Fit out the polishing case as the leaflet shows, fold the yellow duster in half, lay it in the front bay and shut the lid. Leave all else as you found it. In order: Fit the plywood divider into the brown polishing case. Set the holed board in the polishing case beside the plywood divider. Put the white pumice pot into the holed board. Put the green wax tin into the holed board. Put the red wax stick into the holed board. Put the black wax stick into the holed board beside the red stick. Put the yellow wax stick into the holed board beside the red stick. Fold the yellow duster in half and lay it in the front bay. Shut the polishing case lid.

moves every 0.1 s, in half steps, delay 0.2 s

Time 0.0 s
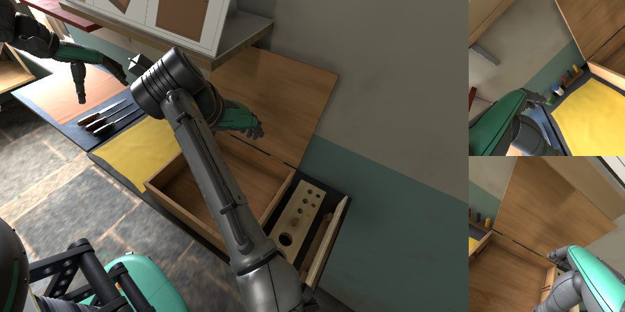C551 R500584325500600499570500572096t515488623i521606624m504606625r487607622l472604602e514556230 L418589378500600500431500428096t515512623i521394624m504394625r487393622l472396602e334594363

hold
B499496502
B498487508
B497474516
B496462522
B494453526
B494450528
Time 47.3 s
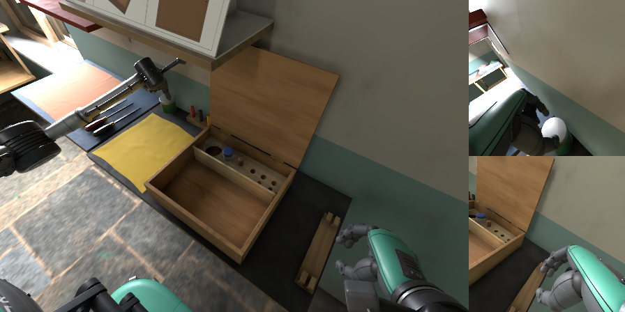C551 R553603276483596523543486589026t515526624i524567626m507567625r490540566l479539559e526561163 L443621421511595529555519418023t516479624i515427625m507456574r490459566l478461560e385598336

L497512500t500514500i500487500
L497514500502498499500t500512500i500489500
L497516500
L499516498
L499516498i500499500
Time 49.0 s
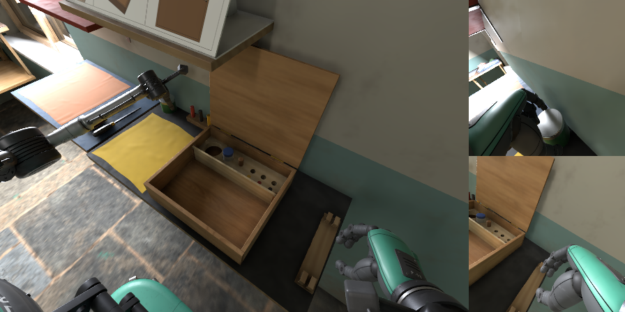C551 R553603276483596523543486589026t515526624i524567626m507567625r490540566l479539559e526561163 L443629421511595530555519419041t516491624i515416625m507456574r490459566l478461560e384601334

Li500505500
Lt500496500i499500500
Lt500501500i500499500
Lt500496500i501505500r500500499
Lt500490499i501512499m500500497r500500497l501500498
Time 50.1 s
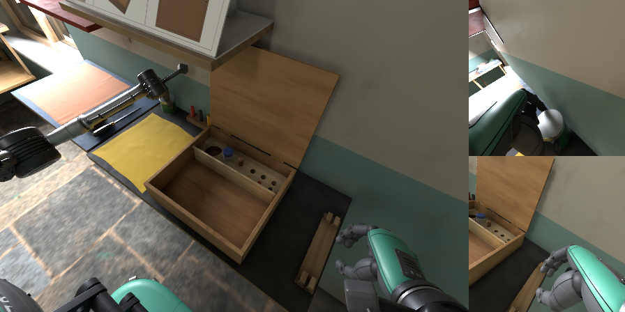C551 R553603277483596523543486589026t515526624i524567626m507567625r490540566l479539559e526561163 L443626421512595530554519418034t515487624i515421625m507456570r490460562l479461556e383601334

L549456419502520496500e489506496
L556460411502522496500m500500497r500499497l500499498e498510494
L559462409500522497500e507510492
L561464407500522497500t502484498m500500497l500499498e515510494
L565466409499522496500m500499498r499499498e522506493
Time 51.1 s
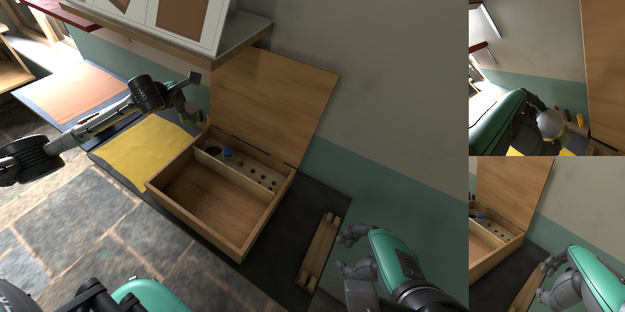C551 R553603276483596523543486589026t515526624i524567626m507567625r490540566l479539559e526561163 L473607379528593525523519405034t515487624i515421625m507455563r490458556l478460551e389605331

L559494439499518496500
L543504458500512497500
L522518479500506497500
L505522494
hold
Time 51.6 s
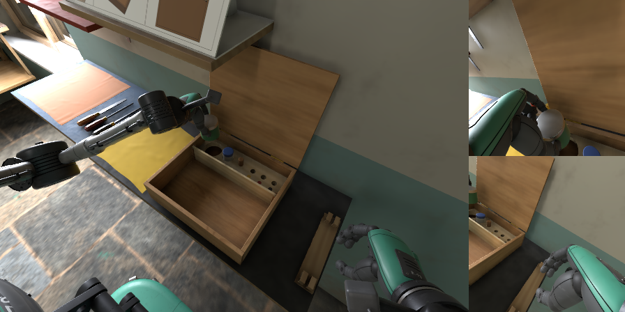C551 R553603276483596523543486589026t515526624i524567626m507567625r490540566l479539559e526561163 L488606363534592521509519402034t515487624i515421625m507455563r490457556l478459551e397606328

L498502501
hold
hold
L502514499e494500502
L502528499
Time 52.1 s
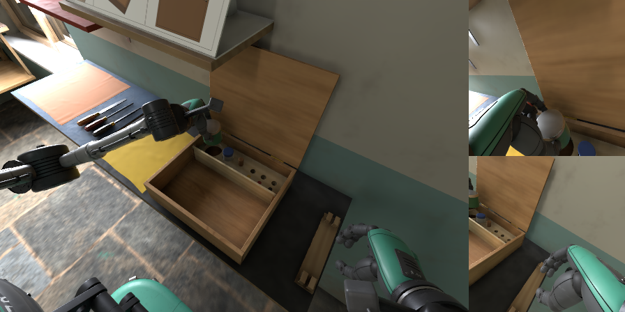C551 R553603276483596523543486589026t515526624i524567626m507567625r490540566l479539559e526561163 L488609363534592521509519402034t515487624i515421625m507455563r490457556l478459551e396607327

L502536499
L502536499
L500532497
L499526498
L500516500
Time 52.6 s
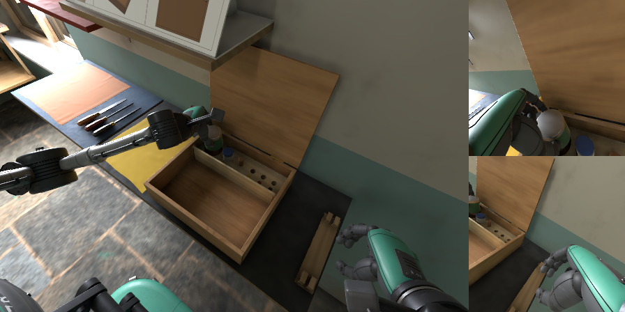C551 R553603277483596523543486589026t515526624i524567626m507567625r490540566l479539559e526561163 L488617363534592521509519402034t515487624i515421625m507455563r490457556l478459551e394609326

L500512500
L497506500
L492502499
L493500500500500503500
L500500500499500506500
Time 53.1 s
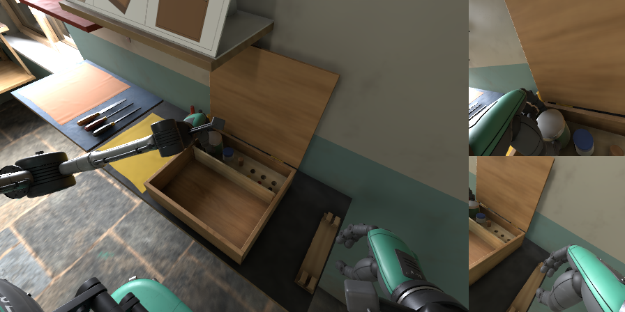C551 R553603277483596523543486589026t515526624i524567626m507567625r490540566l479539559e526561163 L488621362534592521509519402034t515487624i515421625m507455563r490457556l478459551e392611325

L504502499499500508500
L507506500500500510500
L507512500498500511500
L507516500500500510500
L504520499499500506500
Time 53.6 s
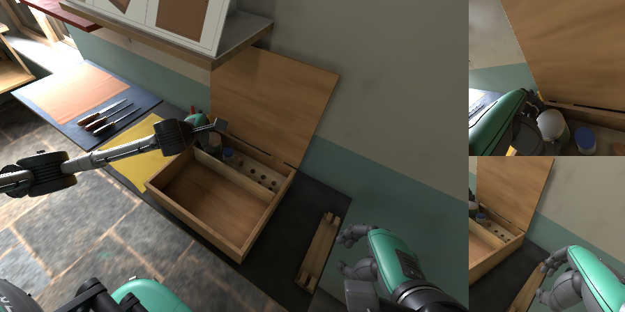C551 R553603276483596523543486589026t515526624i524567626m507567625r490540566l479539559e526561163 L488622363528594520508519402034t515487624i515421625m507455563r490457556l478459551e396610325

L502522499
L500518500
L499516498
Lt498485498
hold
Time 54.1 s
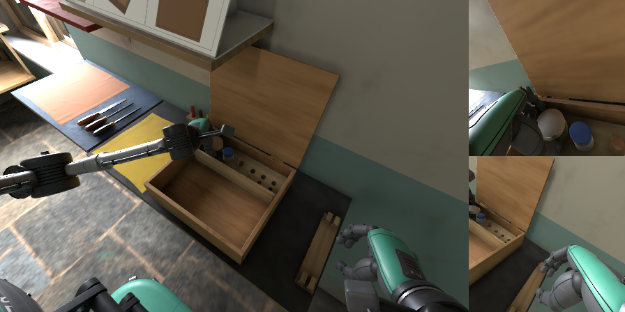C551 R553603277483596523543486589026t515526624i524567626m507567625r490540566l479539559e526561163 L489626363525595519507518402034t518487624i515421625m507455563r490457556l478459551e396610324

hold
L500498500500500500500
hold
L499498498
hold
L500498500500500500500
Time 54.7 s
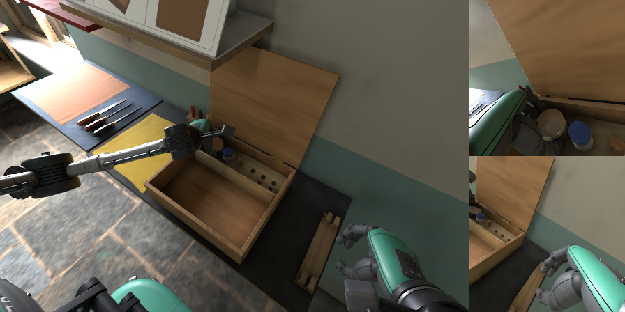C551 R553603277483596523543486589026t515526624i524567626m507567625r490540566l479539559e526561163 L489627363525595519508518402034t516487624i515421625m507455563r490457556l478459551e397610324

hold
hold
hold
hold
Lt499493499i501508499
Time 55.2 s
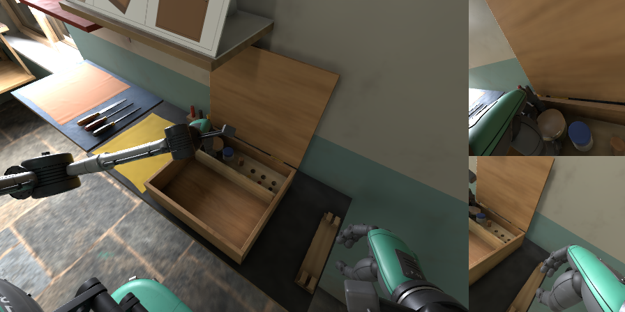C551 R553603277483596523543486589026t515526624i524567626m507567625r490540566l479539559e526561163 L489627363525595519508518402034t516487624i515421625m507455563r490457556l478459551e397610324

Lt501500500i500501500
Lt500501500i500499500
L499500498t500502500i500498500
Li500498500
Lt499503500i500497500
Lt499505500
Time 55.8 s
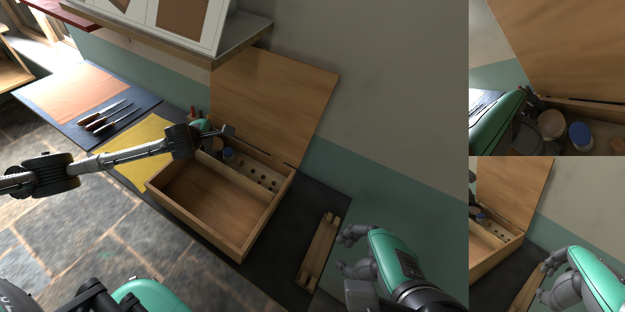C551 R553603277483596523543486589026t515526624i524567626m507567625r490540566l479539559e526561163 L489627363525595519508518402037t516488624i515418625m507455563r490457556l478459551e397610324

hold
Lt499506500
Lt499506499
L498498497t499506499
L498494494503502500500
L497486492t498507499
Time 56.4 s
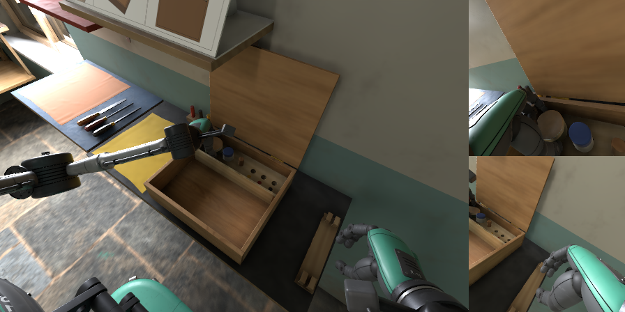C551 R553603277483596523543486589026t515526624i524567626m507567625r490540566l479539559e526561163 L489627363525595519508518402039t517490624i515416625m507455563r490457556l478459551e397610324

L497476492
L498472494t496508499
L500474497t497504500
L500482500
Lt500498501m500501502r500501502l500501501
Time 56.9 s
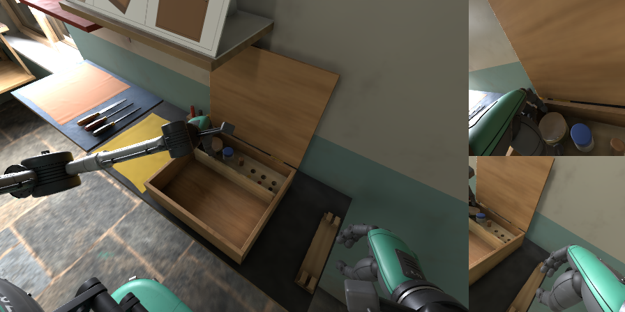C551 R553603276483596523543486589026t515526624i524567626m507567625r490540566l479539559e526561163 L489622362525595520507519402045t516495624i515416625m507455563r490457556l478459551e397609325

Lt500495501m500501506r500502504l500501503
Lr500504505l501502506
Lt500496500m500500506r500502506
L492494509499498498500t500496500i500505500m500500507r500501507l501501506
L478484521498492494500t500492500i500511500
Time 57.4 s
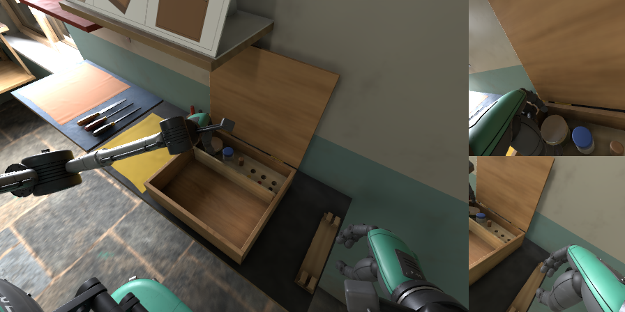C551 R553603276483596523543486589026t515526624i524567626m507567625r490540566l479539559e526561163 L489621362525595520507519402041t515492625i515416625m507456568r490460560l478460555e398609325

L460476540499482488500t500489500i500512500
L443470557499474486500t500490500i500512500
L433474574498470484500t500491500i500506500e462494516
L430486584497470482500t500491500i500506500e459494515
L439500593497470482500t501498499i501505499m500500499e467496509
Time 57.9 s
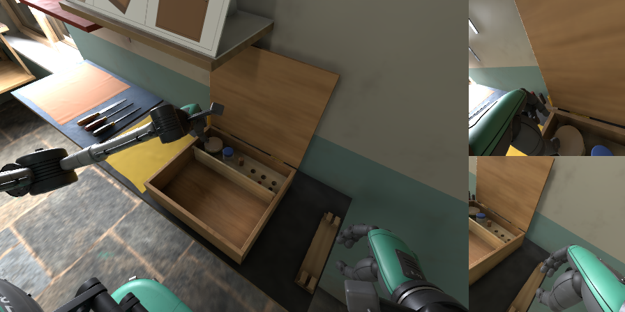C551 R553603276483596524543486589026t515526624i524567626m507567625r490540566l479539559e526561163 L478615374531592523525516404021t515479625i515431626m507456574r490460566l479461559e391608327

L453514597497470482500t501494498i501511498m500500497r500500498l500500498e484496505
L470518594498472484500t500497500i500501500m499500500r500499500l500500501e501494504
L488520584499476486500t500496500i500502500r500499500l501500500e515490506
L497516567500480490500t499502501i499496501m500500502r500500501l500500501
L503510550500486493500t500500501
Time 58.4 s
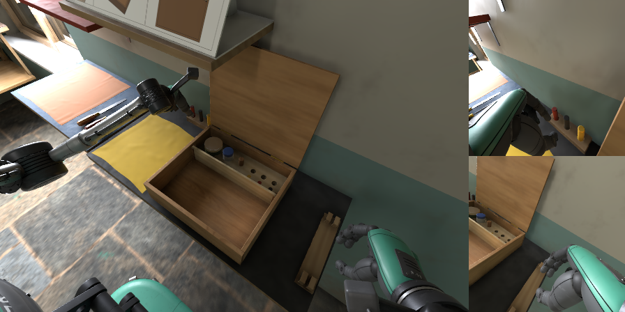C551 R553603276483596523543486589026t515526624i524567626m507567625r490540566l479539559e526561163 L468617396537588528548508412011t515473624i516437625m506456573r490460565l479461559e388607329

L501506532501492494500
L502502513500496497500t500499500i500499500
hold
hold
hold
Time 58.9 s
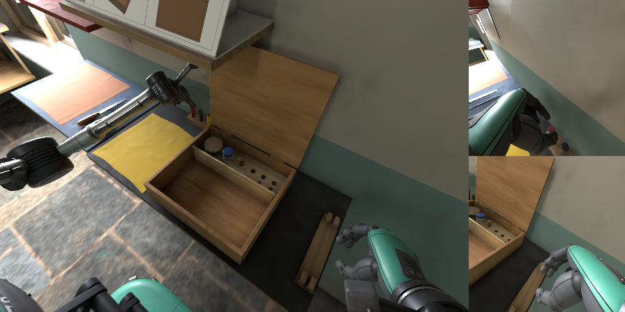C551 R553603276483596523543486589026t515526624i524567626m507567625r490540566l479539559e526561163 L468619406539587531556505417012t515472625i515435625m507456574r490460566l479461560e392605330

L498508501
L497518502
L497524502
L498524501
L500522500
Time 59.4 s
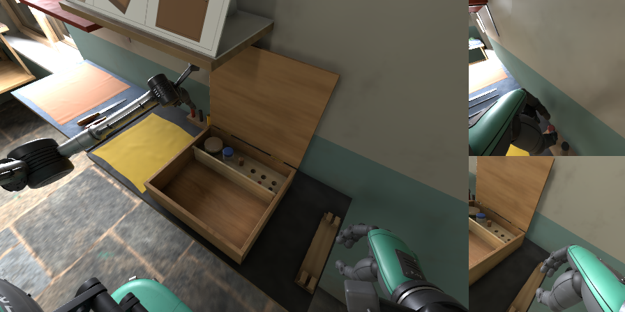C551 R553603276483596523543486589026t515526624i524567626m507567625r490540566l479539559e526561163 L468622406539587531556505417012t515472624i515435625m507456575r490460566l479461560e391606329

L500520500
hold
hold
hold
Lt500497500i500502500
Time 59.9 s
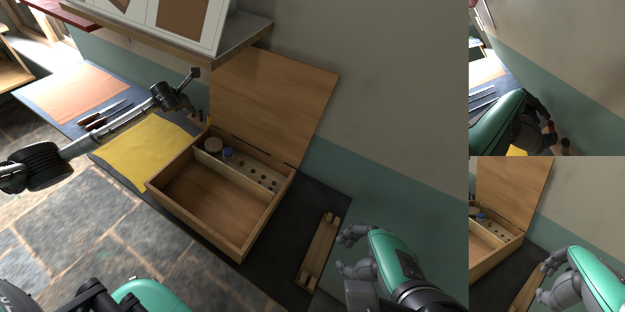C551 R553603276483596523543486589026t515526624i524567626m507567625r490540566l479539559e526561163 L468626406539587531556505417012t515472624i515435625m507456575r490460566l479461560e391607328

Lt500495500i500505500
Lt500495500
L500500500t500495500i501505500
Lt500495500i501505500
Lt500495500i501505500
Lt500497499i500503499m500500499
Lt500493497i501507497m500500497r500500498l500500498
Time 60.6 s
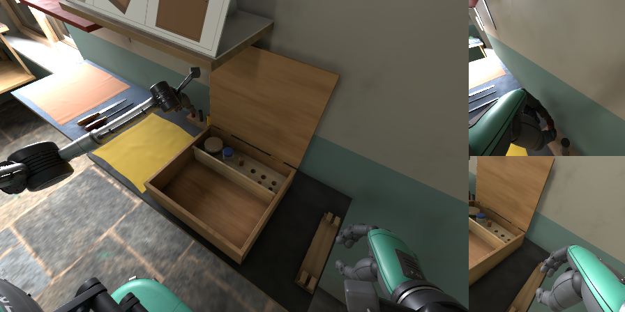C551 R553603276483596523543486589026t515526624i524567626m507567625r490540566l479539559e526561163 L468626406539587532556505417003t515466625i516440626m507456575r490460566l479461560e391607328

Lt501489496i502511496r500500497l501500497
Lm500500497
L500496500t501488496m500500497r500500497l501499497
L500482500m500500497r500500497
L500464497502500499500m500500497l501500498
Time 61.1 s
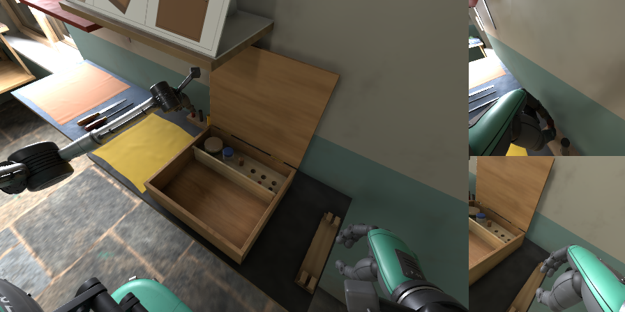C551 R553603276483596523543486589026t515526624i524567626m507567625r490540566l479539559e526561163 L468626406539587531556505417002t515466624i517441625m507456571r490460563l479461557e391607328

L503442490502504499500t501489497i501511496m500500497r500500497l500500498
L504426479500508497500
L514424455500516493500m500500497r500499497l500500498e486494508
L522436429502524489500e481504502
L532458412502528489500m500500497r500499498l500499498e480516490
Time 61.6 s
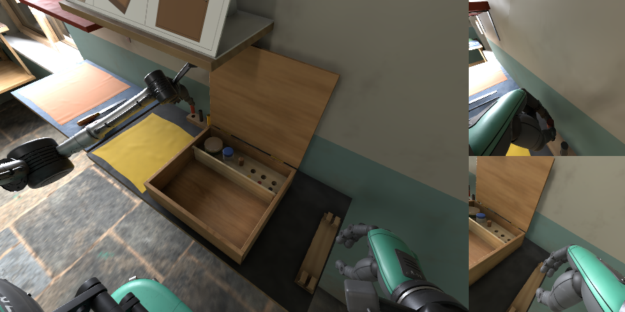C551 R553603277483596523543486589026t515526624i524567626m507567625r490540566l479539559e526561163 L469613403542586531553505415002t515466624i516442625m507456567r490460559l479460554e390605330

L538474404502530489500e485522484
L549488401502532489500e493526480
L555496407500532487500t502489496m500499499r499499499l500499499e498526481
L563502411500530487500e506522481
L570506416502530486500
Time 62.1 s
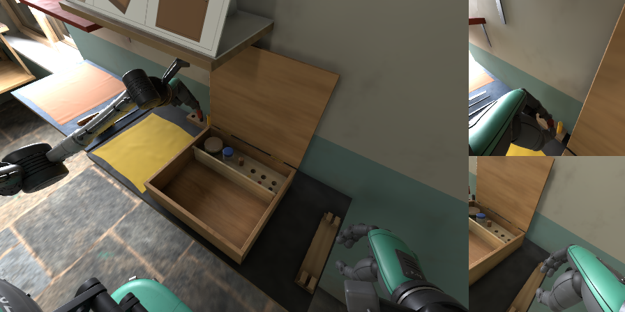C551 R553603276483596523543486589026t515526624i524567626m507567625r490540566l479539559e526561163 L480605379557580519530502404002t515466624i516442625m507456564r490459557l478459552e387610327

L575508420502532486500
L576512424500532487500
L581514428500530487500e524510482
L583518431500530487500e527508483
L583518434502530486500e528506481
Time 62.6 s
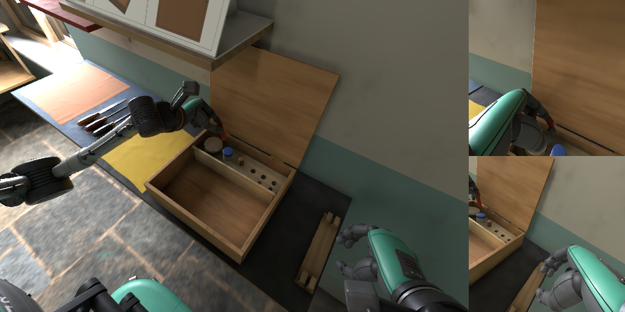C551 R553603276483596523543486589026t515526624i524567626m507567625r490540566l479539559e526561163 L499607357568573502503501400002t516466624i516442625m507455563r490458556l478459551e393615321

L581520438502528486500e528506481
L571522448502524489500e521500492
L555524459501520492500e512490509
L531528477501514494500e500492510
L511528494e492500503
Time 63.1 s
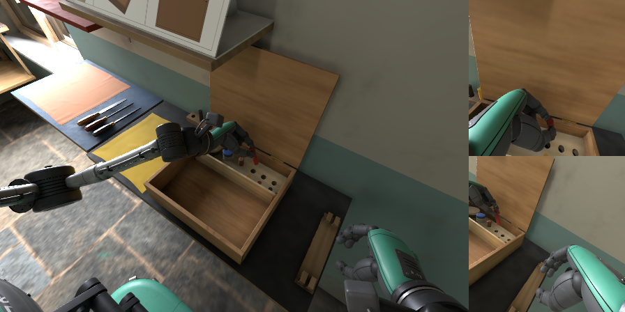C551 R553603276483596523543486589026t515526624i524567626m507567625r490540566l479539559e526561163 L519612341574566486479503402002t516466624i516442625m507455563r490458556l478459551e399615319

L501520502
hold
hold
hold
L499504498
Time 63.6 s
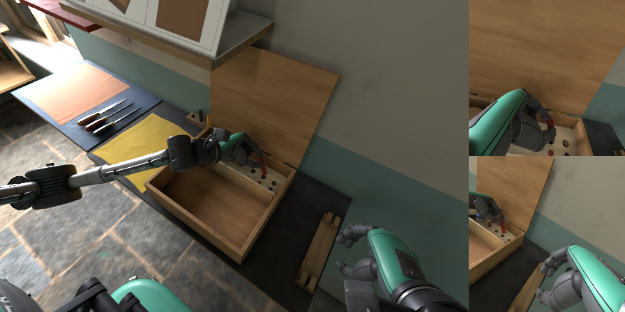C551 R553603276483596523543486589026t515526624i524567626m507567625r490540566l479539559e526561163 L522617339574564483474504403002t516466624i516442625m507455563r490458556l478459551e398615319

L499508496
L501510494
L501508494
L500508497
L499506498
L496506501
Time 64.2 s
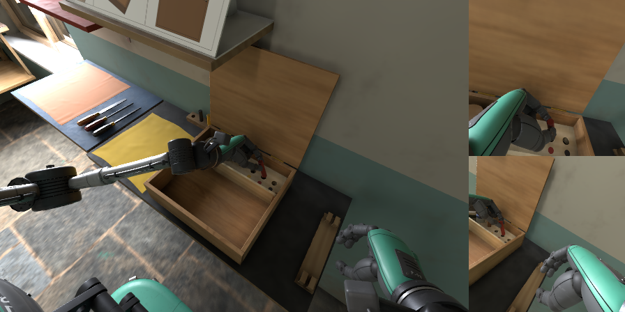C551 R553603276483596523543486589026t515526624i524567626m507567625r490540566l479539559e526561163 L522619338574565483474504403002t516466624i516442625m507455563r490458556l478459551e398616318

L494504502
L500500500504500509500
L506496495507500520500
L514498492510500527500
L518502491511500532500
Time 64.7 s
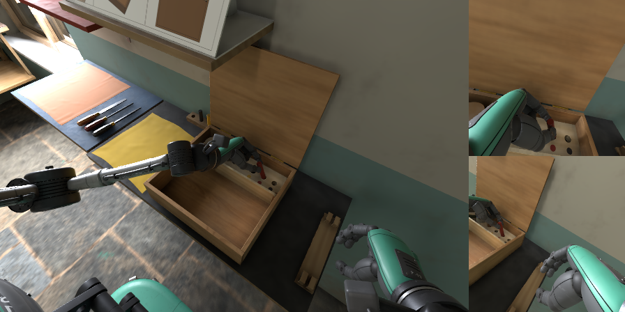C551 R553603277483596523543486589026t515526624i524567626m507567625r490540566l479539559e526561163 L522620338570569485474505404002t516466624i516442625m507455563r490458556l478459551e399614319

L521506492511500532500
L520510493510500530500
L512518493507500520500
L505520496
L500520500
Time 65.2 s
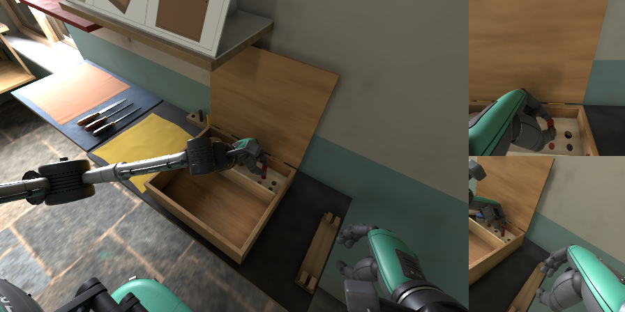C551 R553603276483596523543486589026t515526624i524567626m507567625r490540566l479539559e526561163 L526623336551586492473507404002t516466624i516442625m507455563r490458556l478459551e411608319

L498514501
hold
hold
hold
L500500500t501494499i501505499
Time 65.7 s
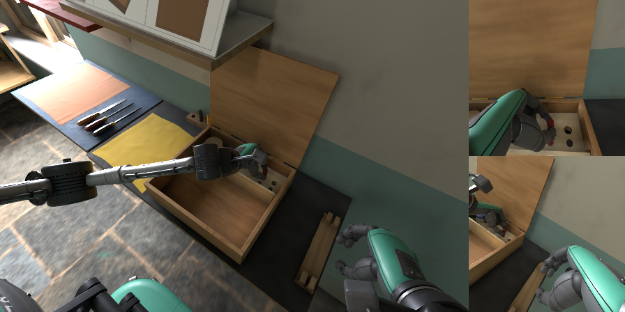C551 R553603277483596523543486589026t515526624i524567626m507567625r490540566l479539559e526561163 L525626336551586492473507404002t515466624i516442625m507455563r490458556l478459551e411609318

Lt501500500i500501500
Lt500501500i500499500
Lt500502500i500499500
Lt500502500i500498500
Lt500503500i500497500
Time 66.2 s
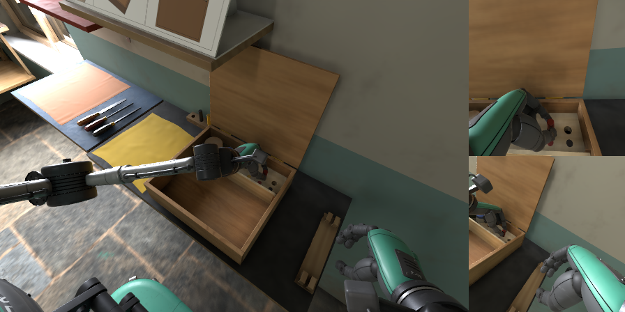C551 R553603276483596523543486589026t515526624i524567626m507567625r490540566l479539559e526561163 L525626336551586492473507404005t515468624i516440626m507455563r490458556l478459551e411609318

Lt500504500i499496500
Lt500503500i499496500m500502503r500500503l500500502
Lm500501503r500501504l500501503
Lm500501507r501503505l501502506
Li500499500r500501506
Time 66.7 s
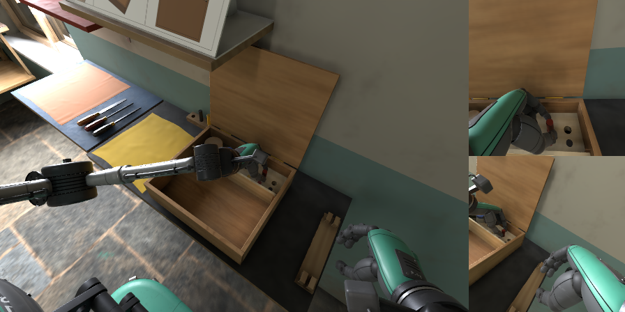C551 R553603276483596523543486589026t515526624i524567626m507567625r490540566l479539559e526561163 L525626336551586492473507404011t515472624i515435626m507456565r490458558l478459553e411609318

Ll500500503
L500488500m499500502r500499503l500500502
L499468498m499500502r500500502l500500502e506486511
L483458510500494500500m500500502r500500502
L454464532500482497500m500500502
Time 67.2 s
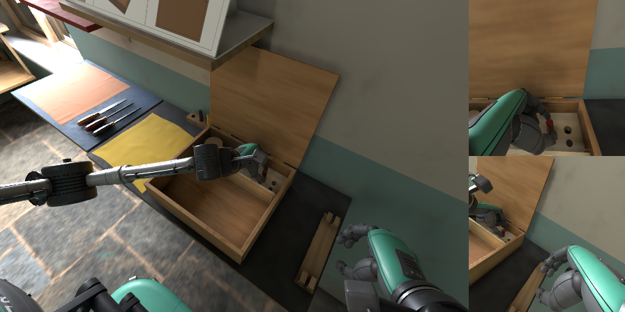C551 R553603276483596523543486589026t515526624i524567626m507567625r490540566l479539559e526561163 L525623336551586492473507404012t515472624i515434626m506457571r490460565l478460558e411608319

L433476550500474497500m500500502
L420486557500470497500m500500502
L418490561499468496500e448510517
L417492562499468496500e446508518
L418492564500468497500e449506515
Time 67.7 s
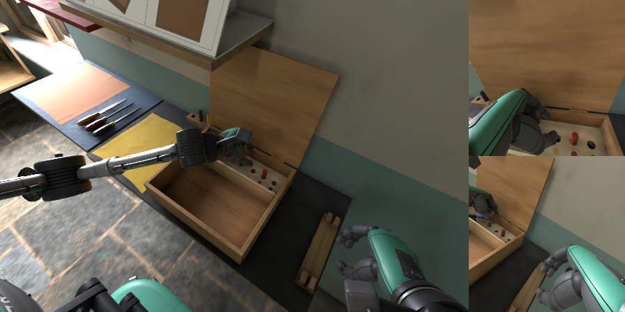C551 R553603277483596523543486589026t515526624i524567626m507567625r490540566l479539559e526561163 L509617348554584504495508400012t515472624i515434626m506457574r490460566l478460559e401610323

L419494562500470497500e453506510
L423494564500470497500e456504508
L427496569499470496500e460502507
L433500574499470496500e466498508
L441504581500470497500e476496508
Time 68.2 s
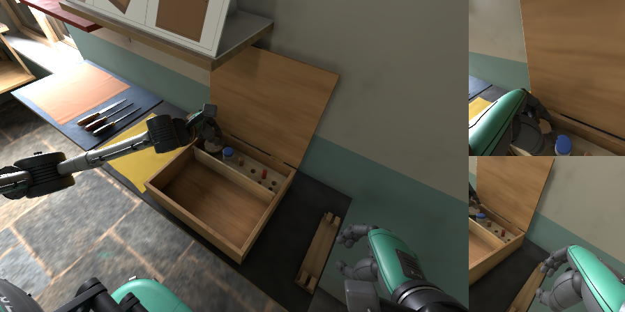C551 R553603276483596524543486589026t515526624i524567626m507567625r490540566l479539559e526561163 L491616364554582517519507402012t515472624i515434626m506457574r490460566l478460559e389611326

L452506586500470497500e489494508
L462510590500470497500e502490509
L473510587502472496500e512488509
L483510578500476497500e519486508
L491510562500480497500
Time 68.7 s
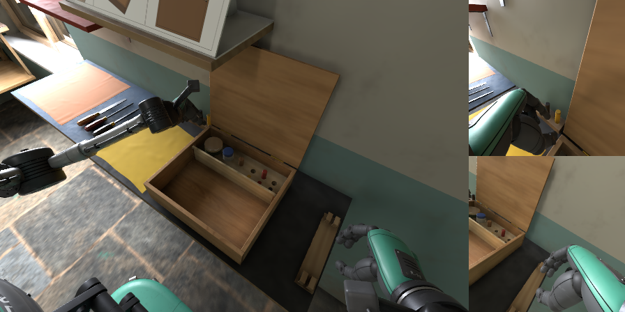C551 R553603276483596523543486589026t515526624i524567626m507567625r490540566l479539559e526561163 L478617386551580531544506411012t515472624i515434626m506457574r490460566l478460559e387609328

L497506547500486497500
L497506530500492497500
hold
hold
hold
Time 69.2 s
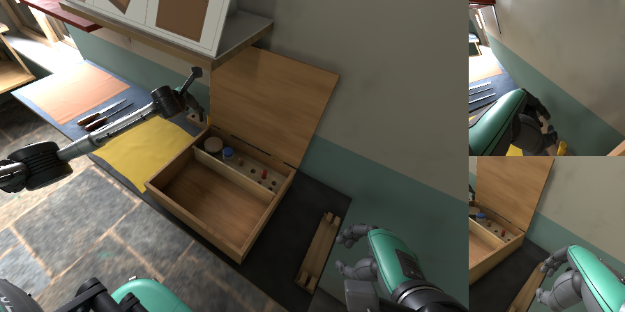C551 R553603277483596523543486589026t515526624i524567626m507567625r490540566l479539559e526561163 L476619400548579537556505417012t515472624i515434626m506457574r490460566l478460559e390607329

hold
L501508502
L502518503501498502500
L502528503
L501530502
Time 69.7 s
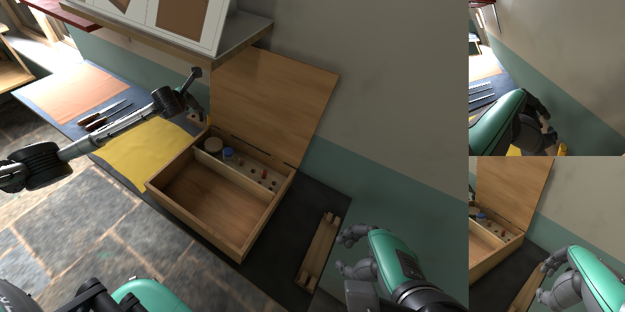C551 R553603276483596523543486589026t515526624i524567626m507567625r490540566l479539559e526561163 L476621400548579538556506417012t515472624i515434626m506457574r490460566l478460559e391607328

L498524501
L498518501
L497510500
L499504498
hold
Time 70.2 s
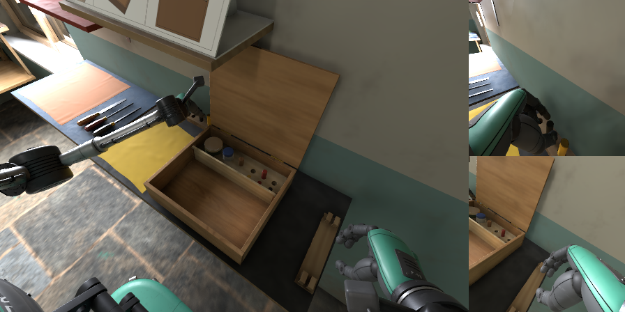C551 R553603276483596523543486589026t515526624i524567626m507567625r490540566l479539559e526561163 L476627400548579538556506418012t515472624i515434626m506457574r490460566l478460559e391609327

hold
Lt500495500i500506500
hold
Li500506500
Lt500496500i501506500
Lt500496500i501506500
Lt500499500i501503499
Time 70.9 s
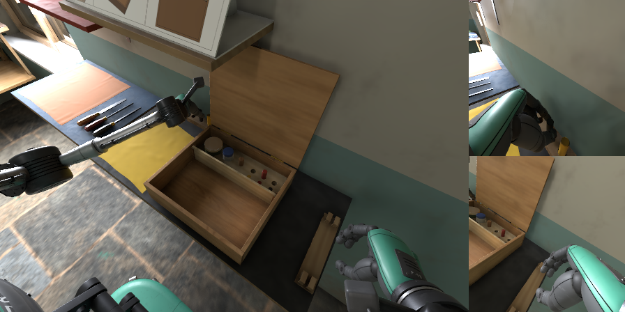C551 R553603276483596523543486589026t515526624i524567626m507567625r490540566l479539559e526561163 L476627400548579538556506418004t515468624i515440626m506457574r490460566l478460559e390609327

Lt500494498i501506497m500500499r500500499
Lt501490496i502510496m500500497r500500497l501500498
L500492500t501488496i501511496
L500478500t501488496m500500497r500500497l501499497
L499456496m500500497r500500497
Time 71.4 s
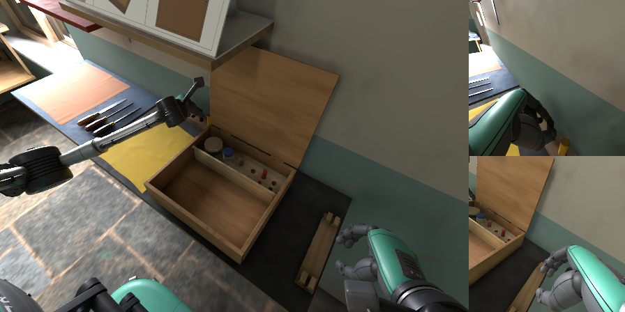C551 R553603277483596523543486589026t515526624i524567626m507567625r490540566l479539559e526561163 L476626400548579538556506418002t516466624i516442625m506457572r490460564l479460558e391609327

L500436487499502498500m500500497l500500498e501482514
L503426468500506497500t501489497m500500497r500500497l500500498
L507430442501510494500
L512446419501514492500m500500497r500499497l500499498
L516462408503516490500
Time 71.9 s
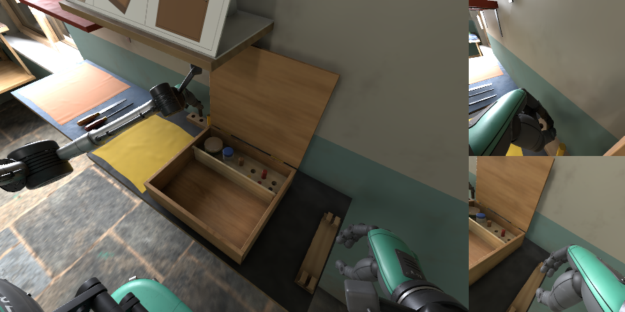C551 R553603277483596523543486589026t515526624i524567626m507567625r490540566l479539559e526561163 L476613396550578537554505416002t515466624i516442625m507456568r490460560l479460555e390607329

L523476403504516489500
L532486402503516488500m500500497r500499498l500499498e496518485
L541490405502518489500
L550492410502518489500
L560496416503518488500m500499499r499499499
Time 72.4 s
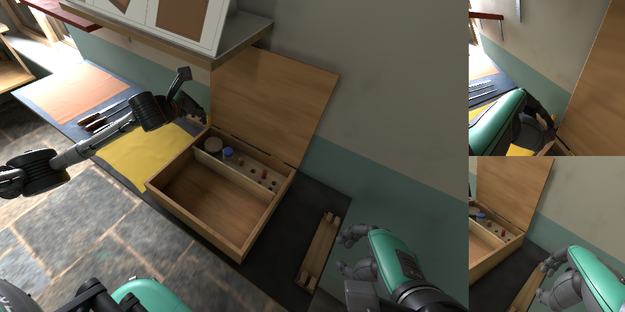C551 R553603276483596523543486589026t515526624i524567626m507567625r490540566l479539559e526561163 L484604369563572530541503409002t515466624i516442625m507456564r490458557l478458552e389611325

L566502421503518488500
L572504426503518488500e534508482
L577504433502518489500e540502483
L581506438502518489500e543500481
L583508441502516489500e545500477
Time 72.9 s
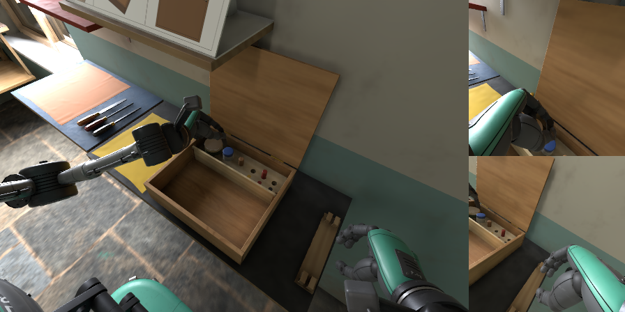C551 R553603276483596523543486589026t515526624i524567626m507567625r490540566l479539559e526561163 L500604350573564522528502404003t515466624i516442625m507455563r489458556l478458551e398614320

L585514444504516489500e545500477
L585518450504516489500e542498476
L573528458503514490500e531500477
L555538469501512492500
L531544482500510493500
